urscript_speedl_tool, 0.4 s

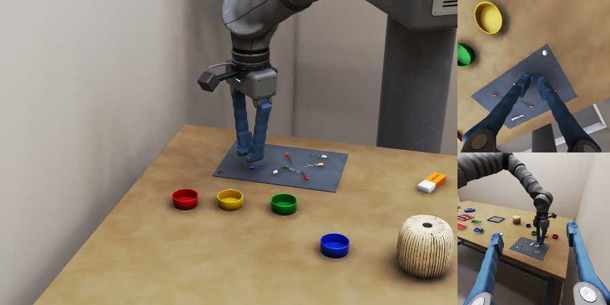R 41 348 1521, 12 7 -99, -97 -20 -13, 124. L 33 598 1196, 0 100 0, -50 0 87, 14. Camera 1487, 0 45 89, 100 1 0

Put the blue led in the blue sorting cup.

speedl(in_tool([0.000, 0.000, 0.000, 0.00, 0.00, 0.00]), a=5) # right
rq_move(0) # right
speedl(in_tool([-0.001, 0.000, 0.041, 0.00, -0.01, 0.00]), a=5) # left
rq_move(227) # left
